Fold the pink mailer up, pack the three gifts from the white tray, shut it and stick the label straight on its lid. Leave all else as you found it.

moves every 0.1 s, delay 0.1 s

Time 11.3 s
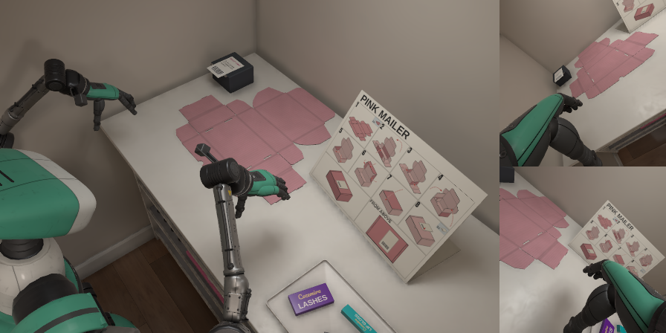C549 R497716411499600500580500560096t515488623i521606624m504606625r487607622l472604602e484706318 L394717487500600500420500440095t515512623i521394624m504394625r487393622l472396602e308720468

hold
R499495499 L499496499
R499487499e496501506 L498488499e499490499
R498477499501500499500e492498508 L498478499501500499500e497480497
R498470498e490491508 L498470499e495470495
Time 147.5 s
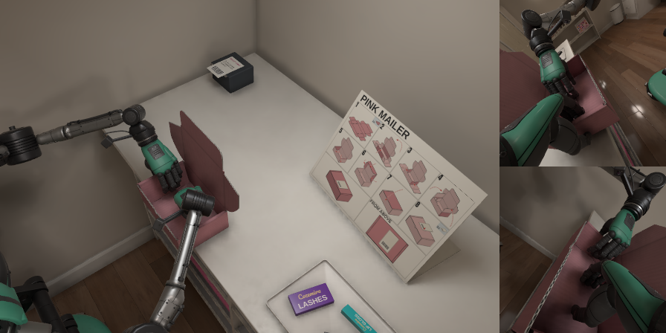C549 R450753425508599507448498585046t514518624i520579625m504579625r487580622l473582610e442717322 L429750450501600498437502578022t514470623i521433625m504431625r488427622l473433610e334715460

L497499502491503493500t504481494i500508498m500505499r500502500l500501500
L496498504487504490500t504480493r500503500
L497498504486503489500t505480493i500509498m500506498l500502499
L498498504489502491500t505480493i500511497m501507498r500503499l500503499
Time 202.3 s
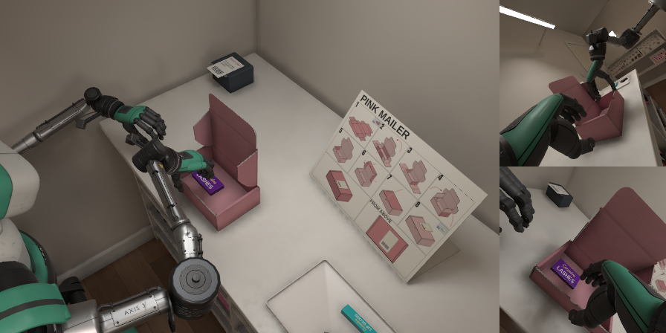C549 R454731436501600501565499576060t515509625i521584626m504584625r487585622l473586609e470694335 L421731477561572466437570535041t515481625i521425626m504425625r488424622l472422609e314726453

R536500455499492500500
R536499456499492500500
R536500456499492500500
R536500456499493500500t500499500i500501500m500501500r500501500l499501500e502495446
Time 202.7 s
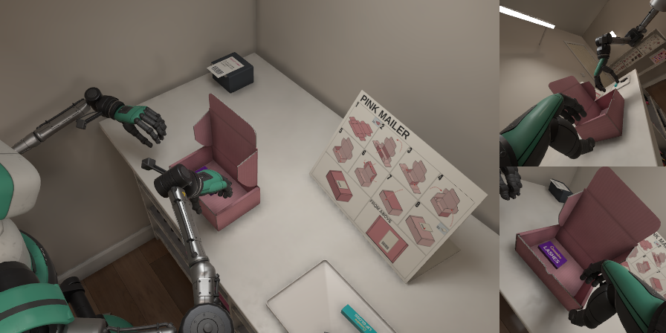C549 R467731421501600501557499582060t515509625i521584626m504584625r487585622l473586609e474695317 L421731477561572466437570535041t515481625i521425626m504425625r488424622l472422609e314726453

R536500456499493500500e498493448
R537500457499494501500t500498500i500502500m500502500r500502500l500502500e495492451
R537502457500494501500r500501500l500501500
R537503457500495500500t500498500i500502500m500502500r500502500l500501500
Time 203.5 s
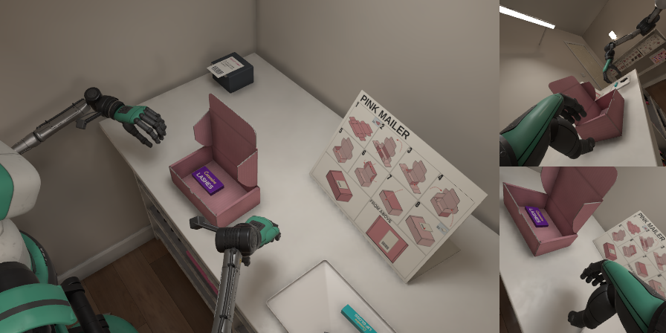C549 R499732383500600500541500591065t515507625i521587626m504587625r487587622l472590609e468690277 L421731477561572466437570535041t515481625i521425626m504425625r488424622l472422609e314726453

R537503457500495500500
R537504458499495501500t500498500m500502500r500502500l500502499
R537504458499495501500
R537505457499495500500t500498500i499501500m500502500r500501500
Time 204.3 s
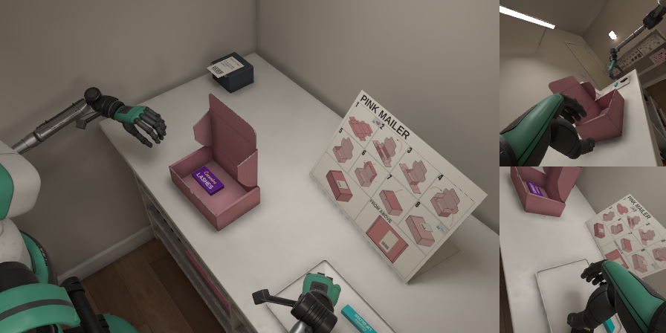C549 R529736348500600500528500596071t515504625i521590626m504590625r487591622l473590609e463688269 L421731477561572466437570535041t515481625i521425626m504425625r488424622l472422609e314726453

R524503473500497500500e504502506
R516502482499498500500
R508501491
hold
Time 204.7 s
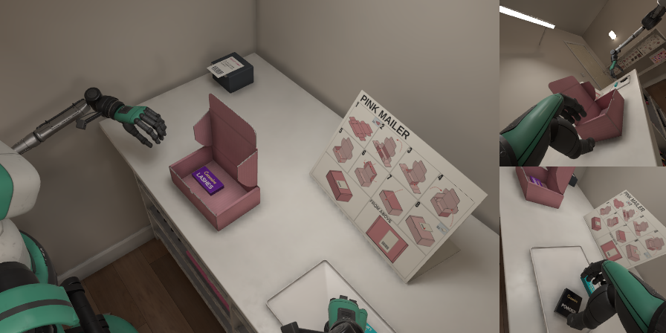C549 R538737338500600501524500597073t515503625i521590626m504591625r487591622l472592608e464689270 L421731477561572466437570535041t515481625i521425626m504425625r488424622l472422609e314726453

hold
hold
R501506499
R502515498500499500500
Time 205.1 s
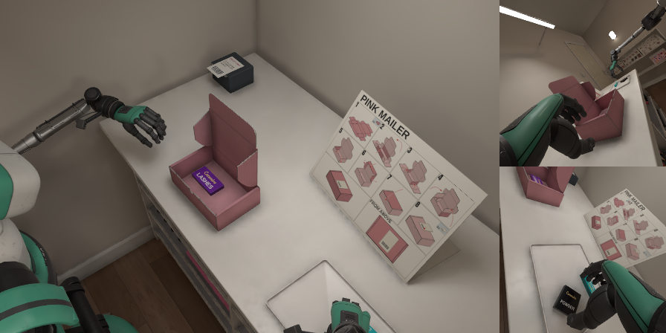C549 R539737338500600500524500597073t515503625i521590626m504591625r487591622l472592608e464689271 L421731477561572466437570535041t515481625i521425626m504425625r488424622l472422609e314726453

R502525497
R502530496500499500500t500501500i500499500m500499500r500499500
R502528496t500504500i500498500
R501522498500499499500t500501500m500498500r500498500l500498501
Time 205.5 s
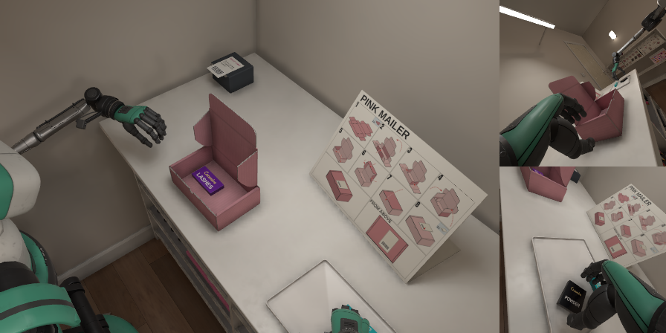C549 R540747336500600500523500597072t515503625i521590626m504590625r487591622l472592608e464692272 L421731477561572466437570535041t515481625i521425626m504425625r488424622l472422609e314726453

R501513500t500501500i500499500m500499500r500496500l500497501
R500506500t500506500i500497500m500497500
R500502500t500500499i499500500m499500500r500498500
Rt500505500i500497500m500498500
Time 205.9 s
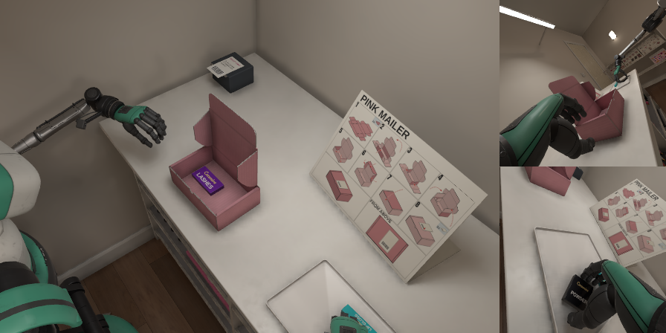C549 R540752336501600500522500598066t515507625i521588626m504588625r487587622l472589609e464693272 L421731477561572466437570535041t515481625i521425626m504425625r488424622l472422609e314726453

Rt500499500i500499500
Rt500505500i500498500r500496500l500496500
Rt500502500i500499500m500498500r500498500l500498500
Rm500499500r500497500l500497500
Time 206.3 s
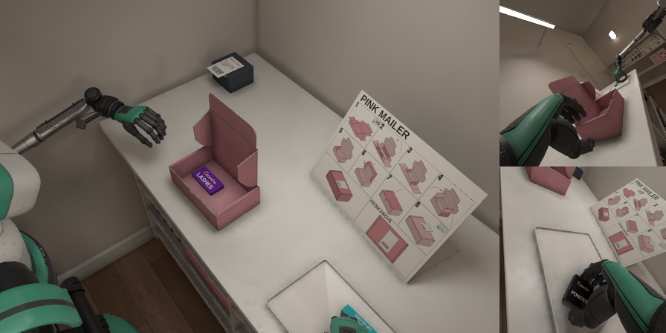C549 R540753336501600500522500598062t515510624i521586626m504587625r487585622l473587610e465693273 L421731477561572466437570535041t515481625i521425626m504425625r488424622l472422609e314726453

Rt500506500i500496500m500497500
Rt499500500i500501500m499500500l500499500
Rt500505500i500497500m500498500
Rt500501500m500498500r500498500l500499500
Ri500496500m500495500r500496500l500497500
Ri500499500m500499500r500495500l500496500
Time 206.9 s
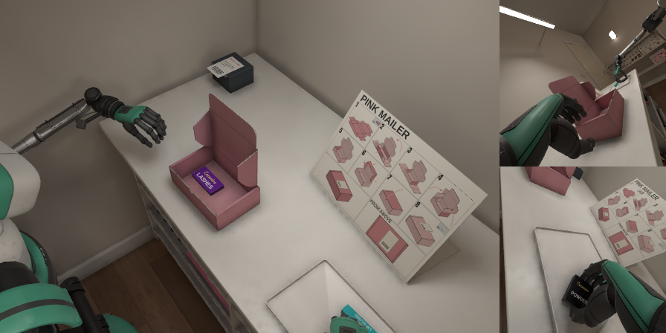C549 R540752336501600500522500598055t515514624i521583626m504584625r487583622l473585609e464693273 L421731477561572466437570535041t515481625i521425626m504425625r488424622l472422609e314726453

Rt500507500i500497500m500499500
Rt500513499i500495500m500499500r500499500
Rt501515498i500493499m500498499r500498499
Rr500497499
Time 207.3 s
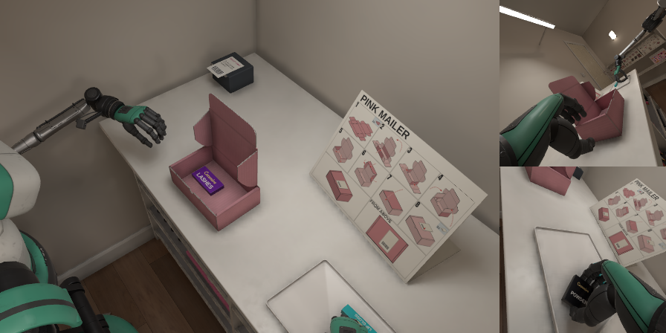C549 R540752336501600500522500598052t515515625i521582626m504583625r487581622l473581609e464693273 L421731477561572466437570535041t515481625i521425626m504425625r488424622l472422609e314726453

Rt500514498i500491499m500495499l500498500
R500496500
R499491500m500496500
R500482500
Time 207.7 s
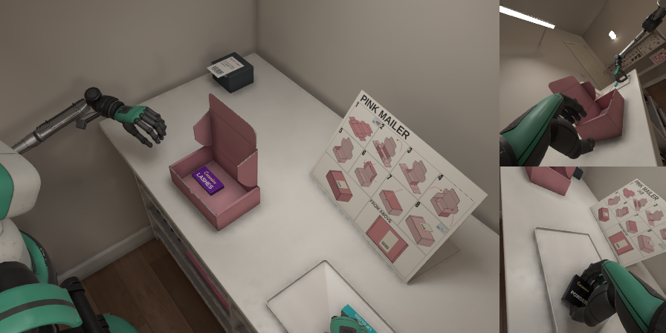C549 R540752336501600500522500598051t516516625i521582625m504582625r487581621l473579609e465693272 L421731477561572466437570535041t515481625i521425626m504425625r488424622l472422609e314726453

R500473500
R500470500
R499474500
R500483500
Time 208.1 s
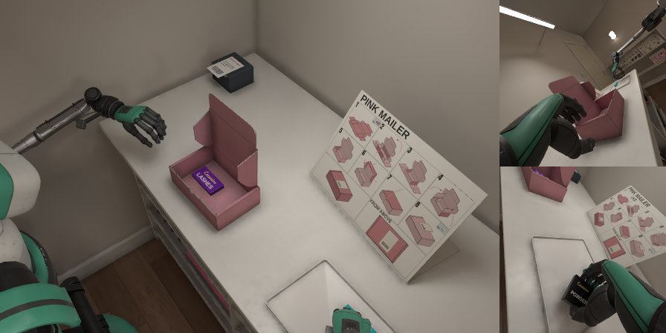C549 R540742336501600500522500598051t516516625i521582625m504582625r487581621l473579609e464691272 L421731477561572466437570535041t515481625i521425626m504425625r488424622l472422609e314726453

R500493500500500501500
hold
hold
hold
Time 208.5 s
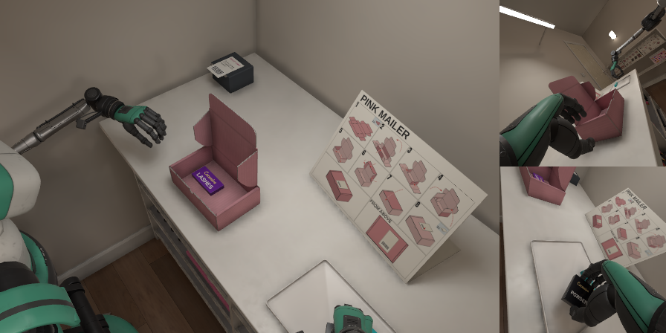C549 R540739336500600500522500598051t516516625i521582625m504582625r487581621l473579609e464690272 L421731477561572466437570535041t515481625i521425626m504425625r488424622l472422609e314726453

R494498506500501500500
R488497513
R478496525500503499500t498514498r501497500
R471496535500504499500
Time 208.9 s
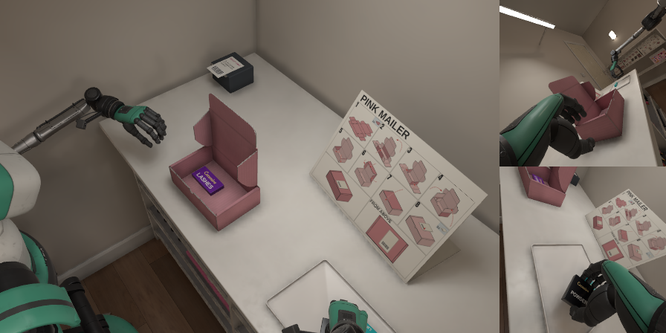C549 R537738340500600500523500597051t516516625i521582625m504582625r487581621l473579609e464690271 L421731477561572466437570535041t515481625i521425626m504425625r488424622l472422609e314726453

R465495542500505500500e497494495
R463494544500505500500
R462493545501505500500
R461494545501505500500
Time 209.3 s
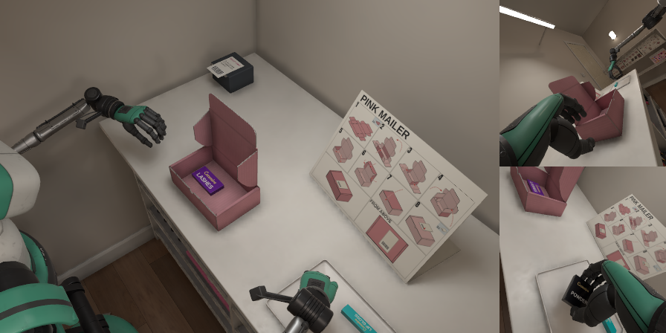C549 R523736357501600500530500595051t515516625i521582625m504582625r488581622l473579609e463688269 L421731477561572466437570535041t515481625i521425626m504425625r488424622l472422609e314726453

R462494545501506500500
R462494545501506500500
R462494545501505500500
R462494545500505500500e513502526
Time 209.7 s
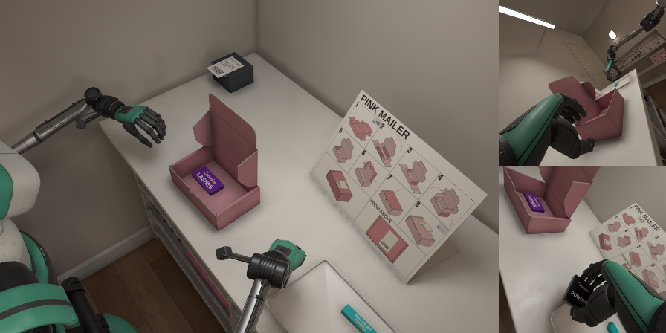C549 R507734375500600500537499593051t515516625i521582625m504582625r488581622l473579609e465690273 L421731477561572466437570535041t515481625i521425626m504425625r488424622l472422609e314726453

R462494545500505500500t501514498r500497500
R462494545500505500500
R462494544501506500500
R462494544501506500500t500513498i500492500
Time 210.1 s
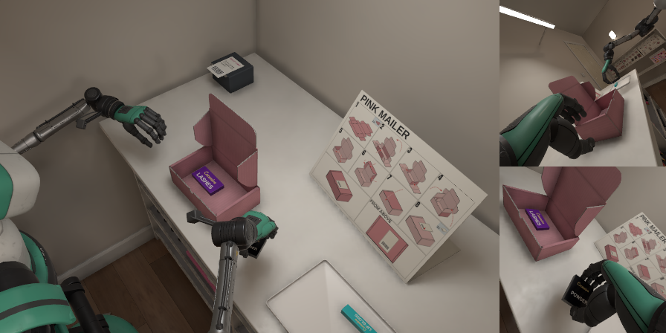C549 R489731396500600500545500589051t515516625i521582625m504582625r487581622l473579609e472692289 L421731477561572466437570535041t515481625i521425626m504425625r488424622l472422609e314726453

R462495544501507500500t500512498
R462497544500508500500e507502551
R462498544500510500500i500493499e503501554
R463498545500510500500e499501557
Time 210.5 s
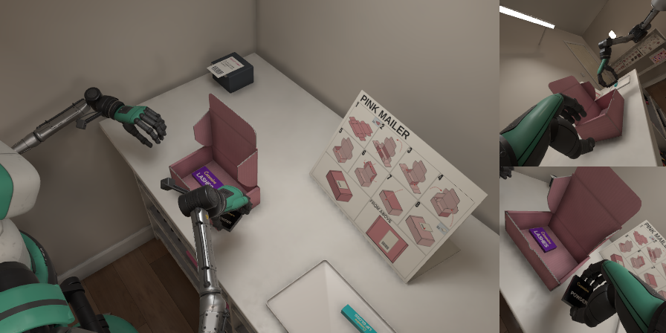C549 R475730412500600500553500585052t515515624i521582626m504582625r487581622l473579609e475694304 L421731477561572466437570535041t515481625i521425626m504425625r488424622l472422609e314726453

R468499547501511500500t500514498i500493499e494501559
R476502549501511500500e489500559
R489505549501512500500
R501510545500512500500
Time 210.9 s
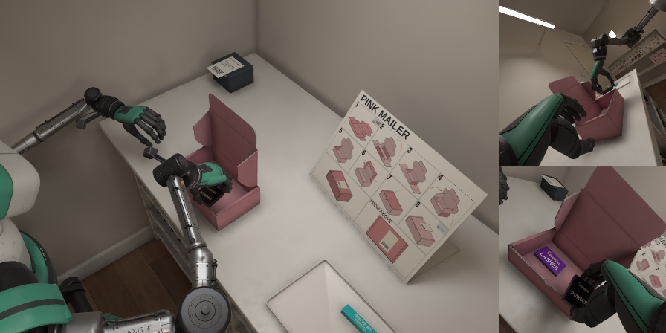C549 R464731434500600500568500574051t515515624i521582625m504582625r487581622l473579609e471694333 L421731477561572466437570535041t515481625i521425626m504425625r488424622l472422609e314725453

R513521533500511500500
R521530520501509499500
R521537508501506499500
R515538502
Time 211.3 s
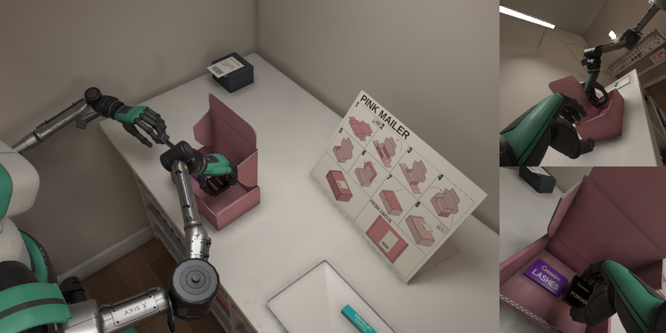C549 R469740444500600500576500565051t515515624i521582625m504582625r487581622l473579609e466696343 L421731477561572466437570535041t515481625i521425626m504425625r488424622l472422609e314726453

R508531499500501500500
R503522499t500511499i500494500m500498500r500498500e499507499
R501513499t500504500i500498500m500499500r500499500e500502499
R500506500t500499500i500501500m500501500r500501500l500501500
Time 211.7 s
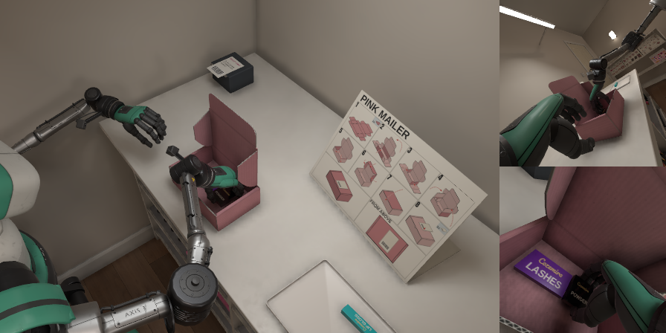C549 R472752444500600500577500564052t515515624i521582625m504582625r487581622l473579609e465701343 L421731477561572466437570535041t515481625i521425626m504425625r488424622l472422609e314726453

Rt500499500i500501500m500501500l500502500
Rt500498500i500502500m500502500r500502500l500503500
Rt500498500i500503500m500503500r500503500l500503500
Rt500497500i500503500m500504500r500504500l500503500
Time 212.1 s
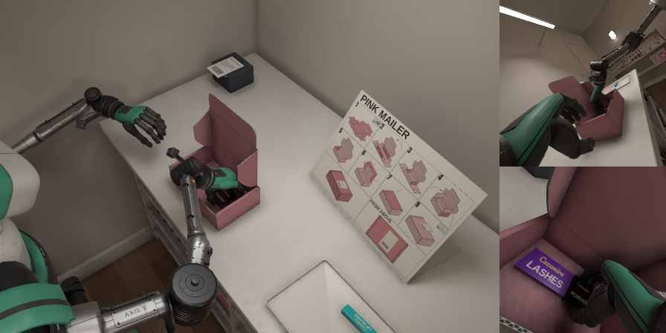C549 R472753444500600500577500564056t515513625i521584625m504583625r487583622l473582609e465701343 L421731477561572466437570535041t515481625i521425626m504425625r488424622l472422609e314726453

Rt500496500i500502500m500501500r500502500
Rt500496500m500501500r500502500l500505500
Rt500496500i500502500m500501500r500503500l500505500
hold
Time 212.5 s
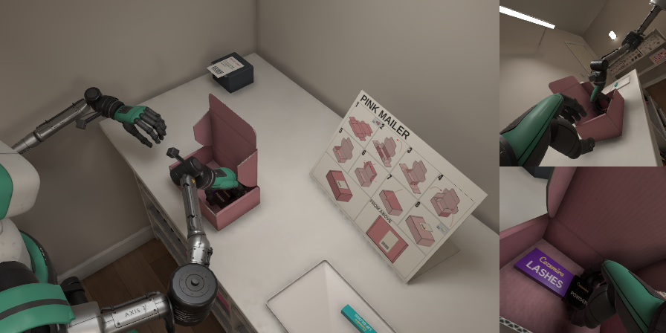C549 R472753444500600500577500564062t515509625i521586625m504586625r487586622l473587609e465701343 L421731477561572466437570535041t515481625i521425626m504425625r488424622l472422609e314726453

Ri500501500l500502500
hold
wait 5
R500494499
R499487499
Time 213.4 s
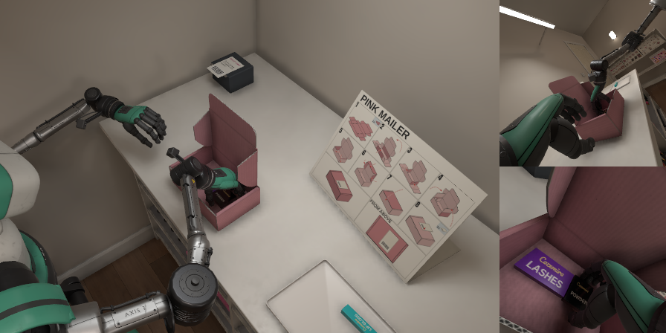C549 R472753444500600500577500564065t515507625i521587625m504587625r487588622l473588609e465701343 L421731477561572466437570535041t515481625i521425626m504425625r488424622l472422609e314726453

R495475499
R490467497500499500500
R483463489501497500500
R478466478500494500500e512487482
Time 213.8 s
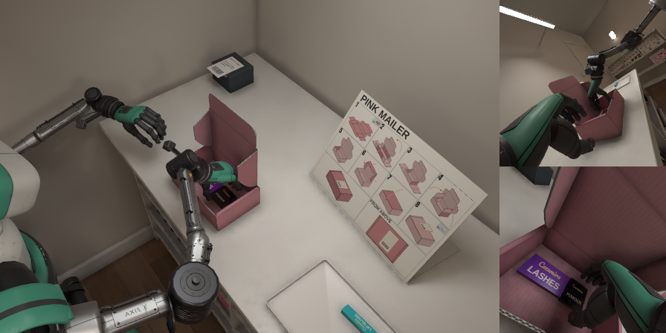C549 R470744444500600500577500564065t515507625i521587625m504587625r487588622l473588609e466698342 L421731477561572466437570535041t515481625i521425626m504425625r488424622l472422609e314726453

R480473466500491500500
R487480458499489500500
R503488454499488500500
R518494453499487501500
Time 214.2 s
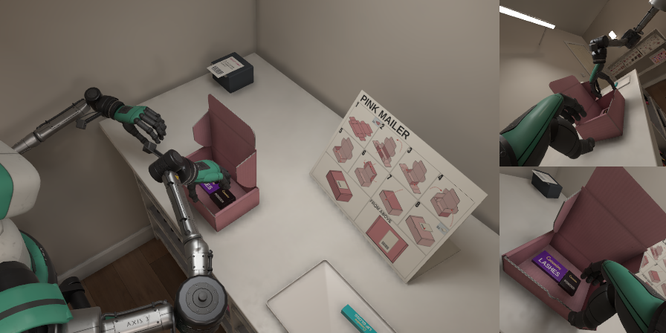C549 R462732429501600501568499574065t515507625i521587625m504587625r487588622l473588609e473695326 L421731477561572466437570535041t515481625i521425626m504425625r488424622l472422609e314726453

R530498453499487501500e508496439
R537499454499488501500e503494440
R540499455499491500500e499494444
R541501457499494500500r500498500l499500500e495496450
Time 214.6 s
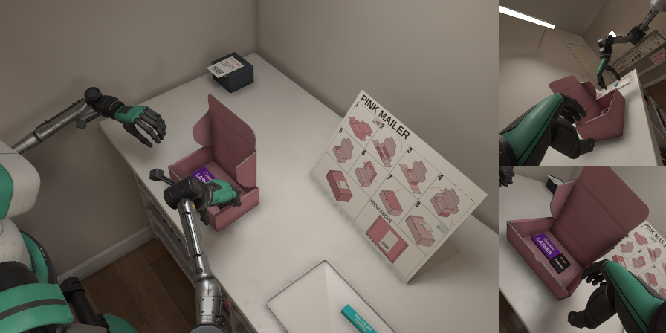C549 R473731413501600500555499583065t515507625i521587625m504587625r487588622l473588609e475693308 L421731477561572466437570535041t515481625i521425626m504425625r488424622l472422609e314726453

R544502461500499501500t500505500i500497500m500499500e493496458
R547502463500503501500t500502500i500498500m500498500e493494467
R548504465499506500500t500502500m500499500r500497500l500499499
R548504465499507500500t500506500i500496500m500497500r500496500l500498499
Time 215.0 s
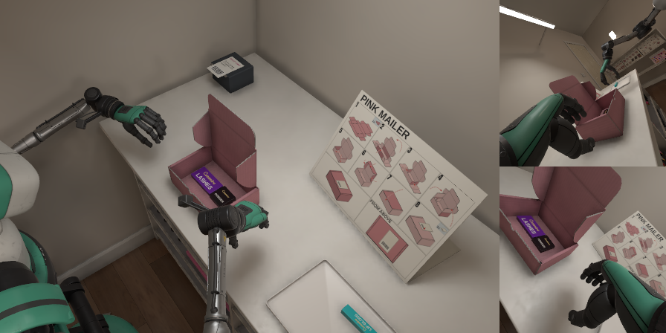C549 R491731396500600501553500585061t515509625i521585625m504586625r487587622l473587610e472692290 L421731477561572466437570535041t515481625i521425626m504425625r488424622l472422609e314726453

R549503466500508500500t500503500m500496500l500500499
R549504466500508500500t500504500i500498500m500498500r500496500l499499498
R548503466500507500500t500501500i500498500m500498500r500498500l499506498
R548503466500507500500r500496500l499500498
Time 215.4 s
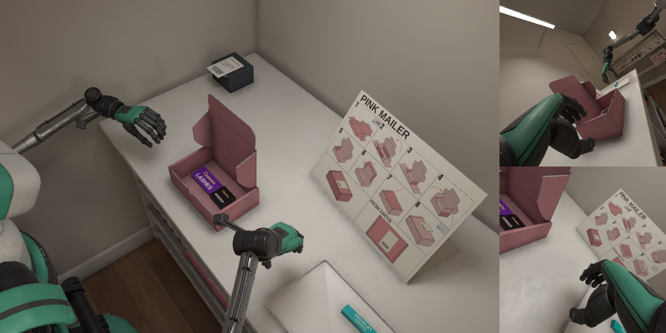C549 R511733382500600500561500579054t515513625i521582625m504583625r487583622l473583611e470691282 L421731477561572466437570535041t515481625i521425626m504425625r488424622l472422609e314726453

R548504466500507499500t500506500i500496500m500498500l499498499
R549504466500508499500t500504500i500496500m500495500r500496500e499497497
R549503466500508500500i500496500m500495500l500496500e500496500
R548503466500508500500t500502500i500496500m500495500r500497500l500496500
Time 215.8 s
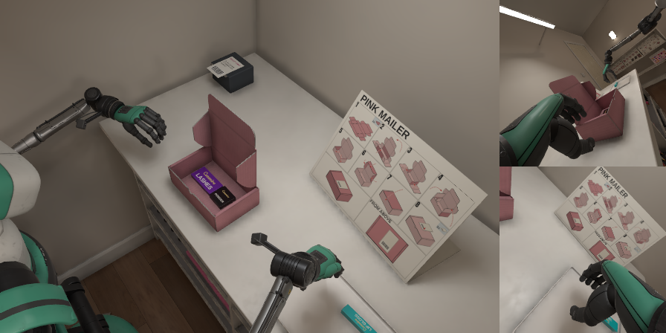C549 R531735368500600500569500572048t515517625i521579625m504581625r487579622l472581609e468690279 L421731477561572466437570535041t515481625i521425626m504425625r488424622l472422609e314726453

R546504467500507499500i500499500m501500500
R542503470500506499500t500507499i500497500m500499500r500497500l500497500
R533502477500505499500t499500500i500499500
R521501485499503500500t500505499i500496499m500497499
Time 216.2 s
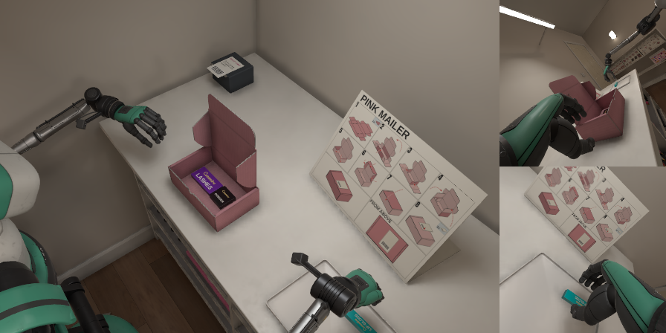C549 R550736355500600501576500565042t515519625i521576625m504577625r487576622l472577609e469690281 L421731477561572466437570535041t515481625i521425626m504425625r488424622l472422609e314726453

R510500493499502500500t500498500i500499500m500498500
R503499498500501499500t500499500m500498500
hold
hold
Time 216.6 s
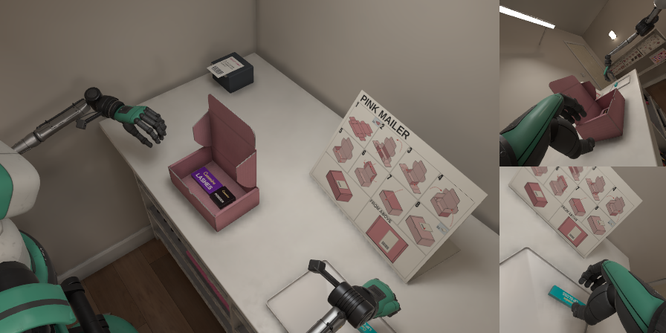C549 R556736351500600500578500562038t515521624i521574625m504575625r487574622l473577609e470691284 L421731477561572466437570535041t515481625i521425626m504425625r488424622l472422609e314726453

R500507500
R501515500
R501525500
R501530499500501500500r500499500l500499500
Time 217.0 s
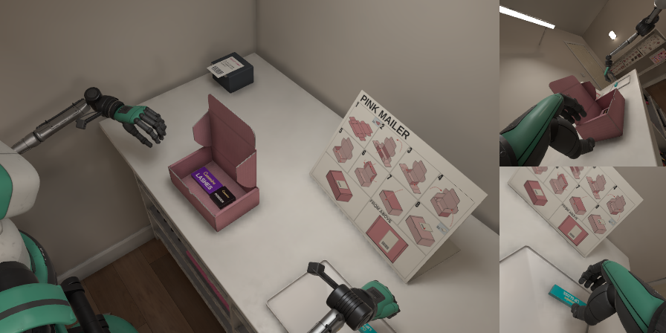C549 R556739351500600500578500562039t515520624i521574625m504574625r487574622l473577609e470692284 L421731477561572466437570535041t515481625i521425626m504425625r488424622l472422609e314726453

R501529499t500504500i500497500m500499500
R501522500t500502500i500498500m500498500r500497500l500497500
R500513501i500499500m500499500r500497500l500496500
R499506500t500506499i500497500m500498500r500497500
